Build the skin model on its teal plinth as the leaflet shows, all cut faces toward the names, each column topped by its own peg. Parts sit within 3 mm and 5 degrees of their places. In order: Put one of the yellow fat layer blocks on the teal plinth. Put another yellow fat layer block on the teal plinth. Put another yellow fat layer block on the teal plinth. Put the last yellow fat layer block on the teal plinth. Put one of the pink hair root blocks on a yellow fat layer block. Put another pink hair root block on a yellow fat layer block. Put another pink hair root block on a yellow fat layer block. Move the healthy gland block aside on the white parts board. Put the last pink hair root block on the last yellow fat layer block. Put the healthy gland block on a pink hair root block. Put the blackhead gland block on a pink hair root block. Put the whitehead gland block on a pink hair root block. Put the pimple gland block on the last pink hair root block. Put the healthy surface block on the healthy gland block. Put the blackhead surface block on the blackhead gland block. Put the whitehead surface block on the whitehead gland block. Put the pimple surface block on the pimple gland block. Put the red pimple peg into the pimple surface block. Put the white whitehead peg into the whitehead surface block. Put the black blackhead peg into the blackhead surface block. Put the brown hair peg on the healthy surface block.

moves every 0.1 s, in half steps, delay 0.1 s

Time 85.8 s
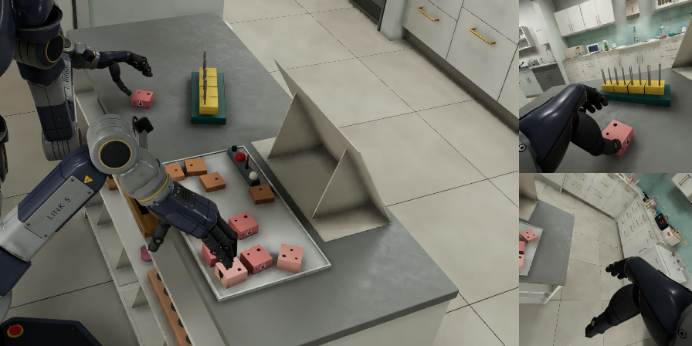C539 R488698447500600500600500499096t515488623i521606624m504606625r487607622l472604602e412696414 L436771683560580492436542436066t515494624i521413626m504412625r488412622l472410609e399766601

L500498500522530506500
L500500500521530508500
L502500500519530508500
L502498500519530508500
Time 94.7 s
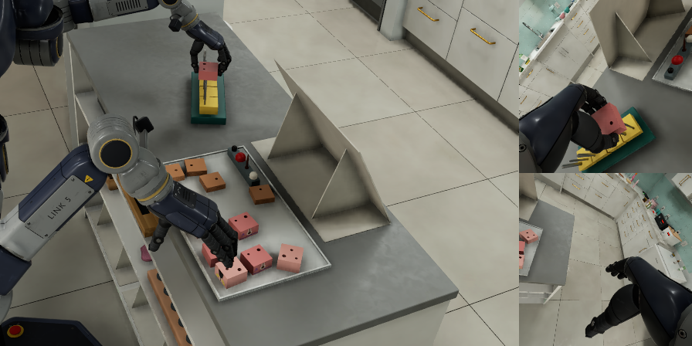C539 R488698447500600500600500499096t515488623i521606624m504606625r487607622l472604602e412696414 L487748670500600499400500499047t515483624i521421625m504421625r487421622l472425609e385713663

L502510498
L498504500
hold
hold
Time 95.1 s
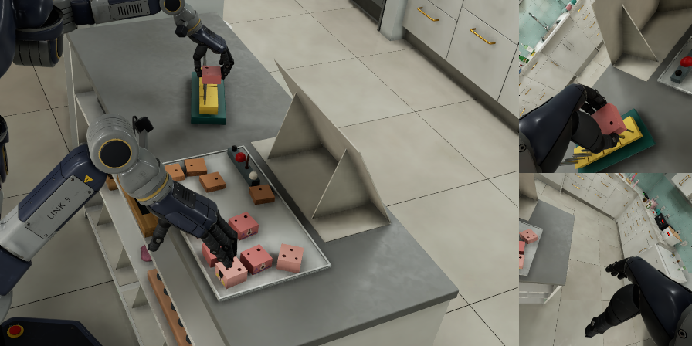C539 R488698447500600500600500499096t515488623i521606624m504606625r487607622l472604602e412696414 L488750669500600499400500493047t515483624i521421625m504421625r487421622l472425609e386713663

hold
L496502500500504500500
L494506499500506500500
L494510499
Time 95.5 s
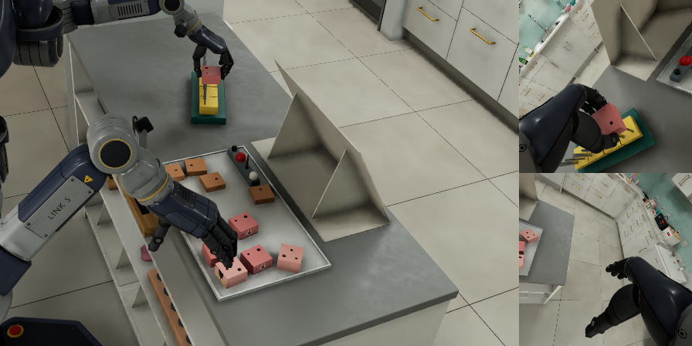C539 R488698447500600500600500499096t515488623i521606624m504606625r487607622l472604602e412696414 L488751669500600499400500495047t515483624i521421625m504421625r487421622l472425609e386713663

L496512498
L498516498t500483497
L498522500
L498538500
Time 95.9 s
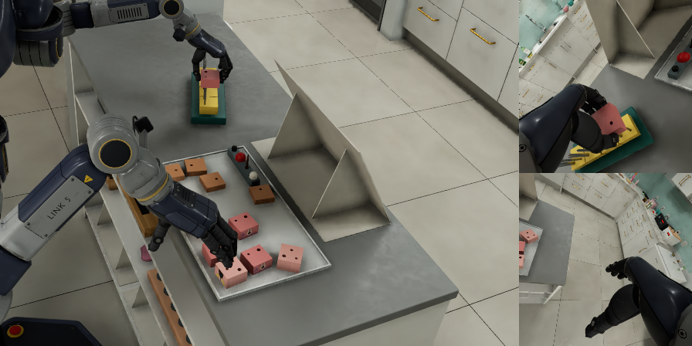C539 R488698447500600500600500499096t515488623i521606624m504606625r487607622l472604602e412696414 L488754669500600499400500496047t515483624i521421625m504421625r487421622l472425609e385715663

L498552500
L498556500e497524490
L496550500
L496534500
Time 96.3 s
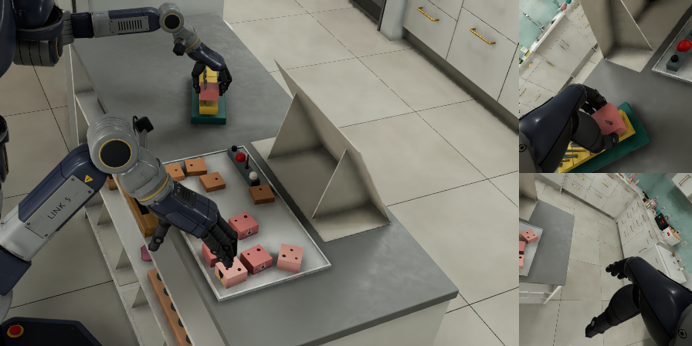C539 R488697447500600500600500499096t515488623i521606624m504606625r487607622l472604602e412696414 L488765669500600499400500496047t515483624i521421625m504421625r487421622l472425609e385720661

L498520498
L498508498
hold
hold
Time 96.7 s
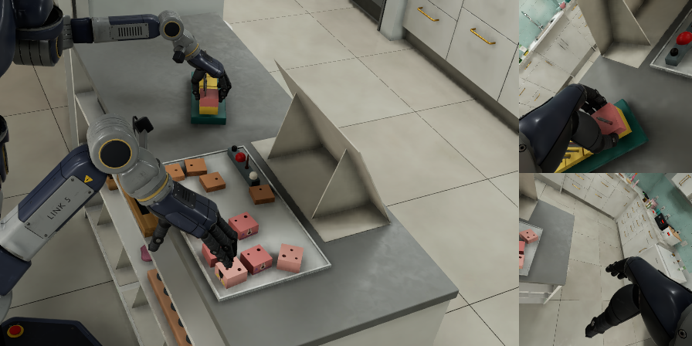C539 R488698447500600500600500499096t515488623i521606624m504606625r487607622l472604602e412696414 L488769669500600499400500496047t515483624i521421625m504421625r487421622l472425609e385723659

hold
Lt500491499i500505500m500503500r500501500
L498498500t500499500i500500501m500500501r500500501
L498496500t500502500i500499500m500498500r500498500l500498500
Lt500503500i500497500m500497500r500497500l500497500
L498496500t500503500i500496499m500496499r500496499l500495500
Lt500508500i500493500m500493500r500493500l500489500
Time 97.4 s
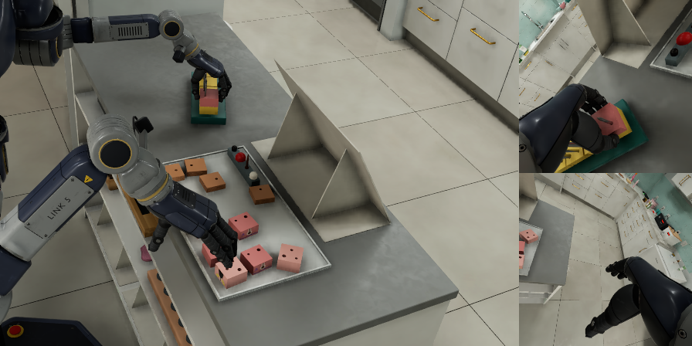C539 R488698447500600500600500499096t515488623i521606624m504606625r487607622l472604602e412696414 L488769669500600499400500496052t515486625i521419626m504419625r487419622l472423609e385723660

L498496500i500495500m500496500l500489500
L498492500l501493500
L498472500
L498448496
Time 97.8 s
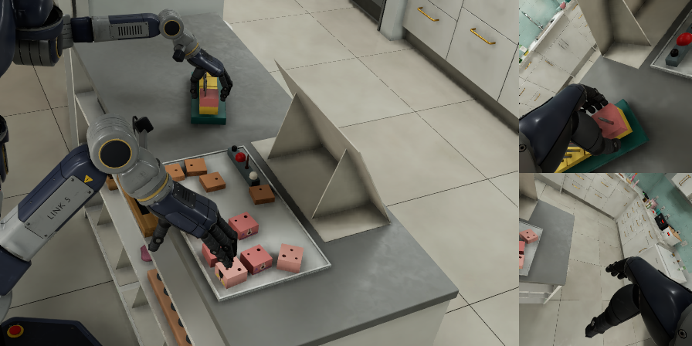C539 R488698447500600500600500499096t515488623i521606624m504606625r487607622l472604602e412696414 L488768669500600499400500496065t515493625i521413626m504414625r487413622l472411609e385722660

L499426484e503460516
L501418466500498500500m500499500l500499500
L504446432500494500500
L507482402500492500500
